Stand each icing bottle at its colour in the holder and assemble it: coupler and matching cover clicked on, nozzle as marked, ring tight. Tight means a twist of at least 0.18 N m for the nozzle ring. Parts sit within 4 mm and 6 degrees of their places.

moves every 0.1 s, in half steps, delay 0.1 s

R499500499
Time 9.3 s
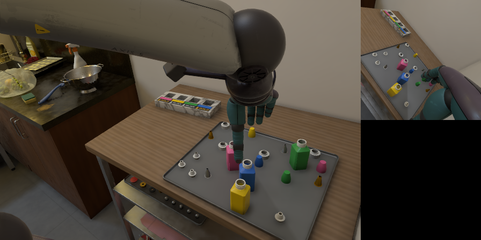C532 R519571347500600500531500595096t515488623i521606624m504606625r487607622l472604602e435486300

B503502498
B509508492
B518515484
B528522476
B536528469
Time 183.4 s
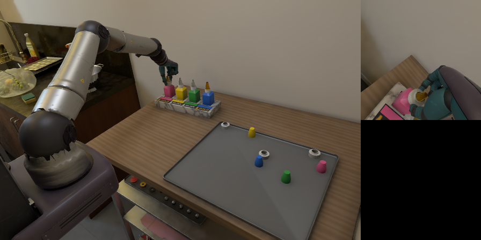C532 R470624548501600499542501591019t518522624i515568625m507545569r490542561l478541556e426539447

Rt495497500i504503500
Rt487500500i511500500
R500500497t482505500i517495500
Rt483508500i515493500
Rt493509500i507491500
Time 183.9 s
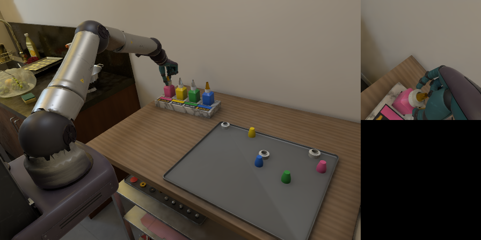C532 R470624548501600499542501591021t503521624i529569626m507545569r490542561l478541556e426539447

Rt503512499i498489498
Rt509514499i493486497
Rt511509500i493489497
hold
Rt511508499i493491497
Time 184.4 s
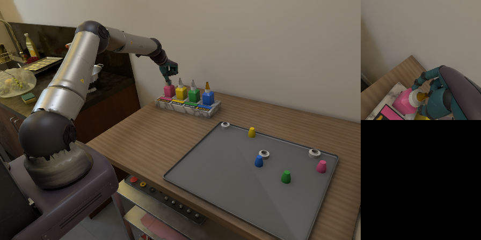C532 R470624548501600499542501591010t501529625i531562626m507545569r490542561l478541556e426539447

Rt511509498i492491496
Rt513509497i492491496
Rt513510497i492490496
Rt513511497i492489496
Rt512513497i493488496
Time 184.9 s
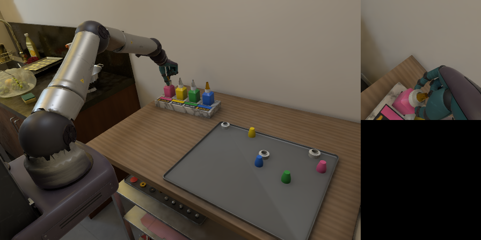C532 R470624548501600499542501591017t509524624i522566626m507545569r490542561l478541556e426539447

Rt510514497
Rt504500500i497500500
Rt502498499i499503500
Rt501496499i499505500
Rt498497500i502503500
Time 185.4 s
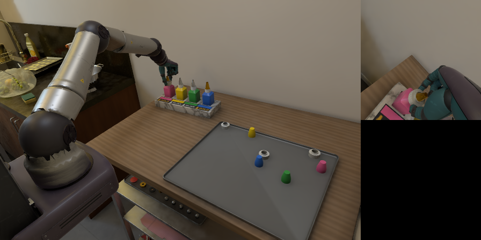C532 R470624548501600499542501591021t518521624i515569626m507545569r490542561l478541556e426539447

Rt490499500i508501500
Rt483503500i515497500
Rt482507500i516493500
Rt489508500i511492500
Rt499510500i502490499
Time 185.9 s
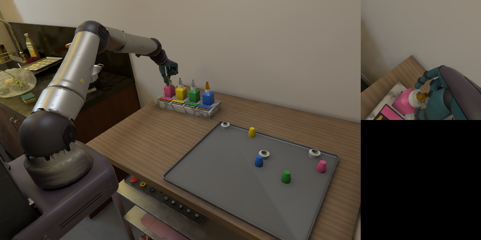C532 R469624548501600499542501591018t500523624i531567626m507545569r490542561l478541556e426539447

Rt507513499i495488497
Rt509513498i492487496
Rt510508499i493490497
Rt511507499
Rt512507499i493491497
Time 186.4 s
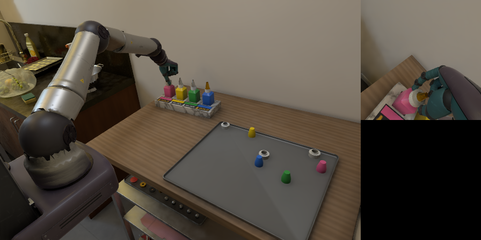C532 R469624548501600499542501591009t501529624i530562625m507545569r490542561l478541556e426539447

Rt512508498i492491496
Rt513509498i491491496
Rt513511497i492490496
Rt512512497i493489496
Rt511513496i495488496
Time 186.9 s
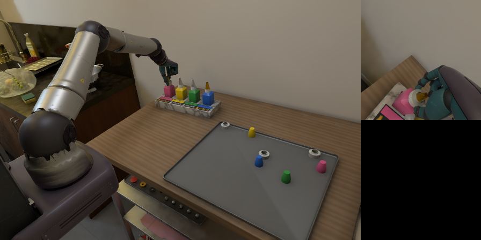C532 R470624548501600499542501591017t511523625i521567626m507545569r490542561l478541556e426539447

Ri497487497
Rt503499500i498501500
Rt501496500i499504500
Rt499495500i500504500
Rt493497500i505502500
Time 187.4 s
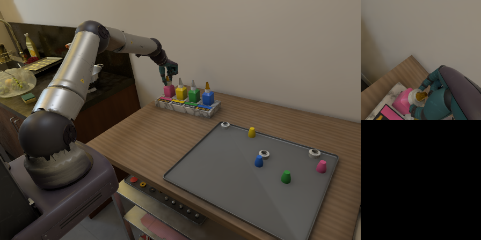C532 R470624548501600499542501591022t518521624i515570625m507545569r490542561l478541556e426539447

Rt486501500i513499500
R501500496t482506500i517494500
Rt486509500i514492500
Rt495510500i505491499
Rt504512500i497489498
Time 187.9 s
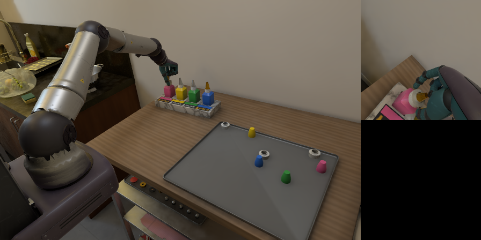C532 R470624548501600499542501591015t499525624i533565626m507545569r490542561l478541556e426539447

Rt509513499i493487497
Rt510508499i493490497
Rt510508499
Rt511507499i493491497
Rt511508498i492491496
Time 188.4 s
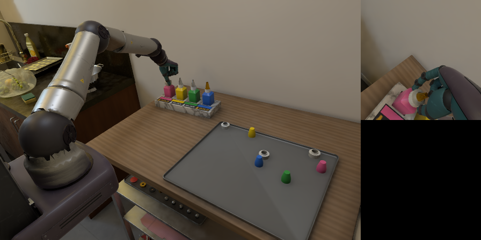C532 R470624548501600499542501591010t502528625i530562626m507545569r490542561l478541556e426539447

Rt512509498i491491496
Rt513510497i492490496
Rt513511497i493489496
Rt511513496i494488496
Rt509514496
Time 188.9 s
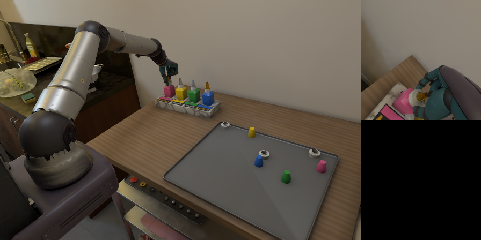C532 R470624548501600499542501591018t513523625i519567626m507545569r490542561l478541556e426539447

Rt504500499i497501500
Rt502497500i499504500
Rt501496500i500505500
Rt497497500i503503500
Rt489499500i510500500
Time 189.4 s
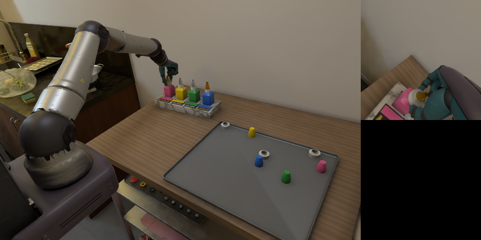C532 R470624548501600499542501591023t518520624i515571625m507545569r490542561l478541556e426539447

Rt482504500i515496500
Rt483507500i516493500
Rt491509500i509492500
Rt501511500i500489499
Rt507513499i493487497
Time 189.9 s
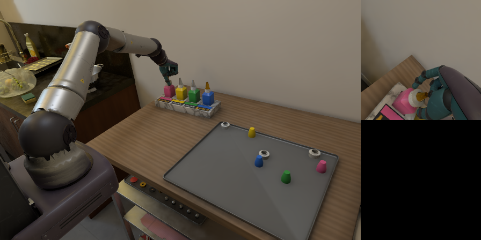C532 R470624548501600499542501591013t499526624i533564626m507545569r490542561l478541556e426539447

R500498497t509513498i493487496
Rt510508499i494490497
Rt511507499i494491497
Rt512507499i492491497
Rt512508498i491491496
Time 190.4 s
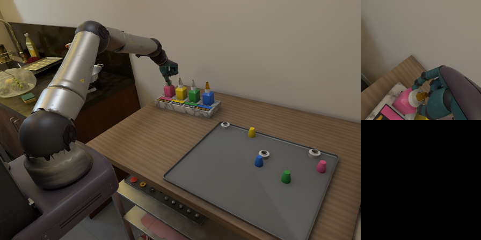C532 R470624548501600499542501591010t503528624i530562626m507545569r490542561l478541556e426539447

Rt512509497i491491496
Rt512511497i492490496
Rt511512497i493488496
Rt510513497
Ri498487497
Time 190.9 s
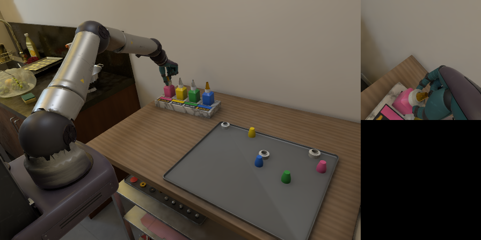C532 R470624548501600499542501591017t514523625i517567625m507545569r490542561l478541556e426539447

Rt503498499i499502500
Rt501495499i499505500
R500498497t499495500i501504500
Rt492498500i507502500
Rt485502500i514498500
